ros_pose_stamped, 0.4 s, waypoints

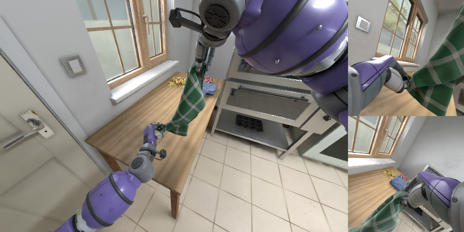R 561 -85 1245, 29 2 -96, 94 -21 28, 0, tips 18 40 123, 26 54 126, 5 55 126, -13 49 122. L 548 52 960, 72 -52 -45, -69 -54 -48, 0, tips 14 -46 121, 19 -56 125, 4 -54 123, -12 -51 122. Base. Head 0 40. Camera 150 0 1374, 77 0 -64, 0 -100 0
right_pose: {position: {x: 0.5610, y: -0.0851, z: 1.2455}, orientation: {x: 0.769, y: 0.622, z: 0.120, w: 0.085}}
right_gripper: {position: 0.0000}
right_thumb: {thumb_x: 0.0177, thumb_y: 0.0404, thumb_z: 0.1234}
right_index: {index_x: 0.0258, index_y: 0.0541, index_z: 0.1255}
right_middle: {middle_x: 0.0046, middle_y: 0.0547, middle_z: 0.1256}
right_ring: {ring_x: -0.0128, ring_y: 0.0485, ring_z: 0.1220}
left_pose: {position: {x: 0.5478, y: 0.0517, z: 0.9595}, orientation: {x: 0.705, y: -0.478, z: 0.524, w: 0.016}}
left_gripper: {position: 0.0000}
left_thumb: {thumb_x: 0.0144, thumb_y: -0.0455, thumb_z: 0.1208}
left_index: {index_x: 0.0189, index_y: -0.0559, index_z: 0.1248}
left_middle: {middle_x: 0.0042, middle_y: -0.0538, middle_z: 0.1235}
left_ring: {ring_x: -0.0123, ring_y: -0.0514, ring_z: 0.1218}
base: {forward: 0.0000, left: 0.0000, turn_left: 0.000}
head: {pan: 0.002, tilt: 0.698}

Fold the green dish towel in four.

right_pose: {position: {x: 0.5579, y: -0.0980, z: 1.2360}, orientation: {x: 0.759, y: 0.636, z: 0.114, w: 0.082}}
right_thumb: {thumb_x: 0.0186, thumb_y: 0.0670, thumb_z: 0.1107}
right_index: {index_x: 0.0197, index_y: 0.0368, index_z: 0.1175}
right_middle: {middle_x: 0.0047, middle_y: 0.0451, middle_z: 0.1207}
left_pose: {position: {x: 0.5447, y: 0.0654, z: 0.9808}, orientation: {x: 0.677, y: -0.557, z: 0.481, w: 0.029}}
left_thumb: {thumb_x: 0.0184, thumb_y: -0.0645, thumb_z: 0.1118}
left_index: {index_x: 0.0196, index_y: -0.0391, index_z: 0.1186}
left_middle: {middle_x: 0.0042, middle_y: -0.0479, middle_z: 0.1217}
left_ring: {ring_x: -0.0123, ring_y: -0.0504, ring_z: 0.1218}
base: {forward: -0.0001, left: -0.0001, turn_left: 0.000}
head: {pan: 0.002, tilt: 0.697}
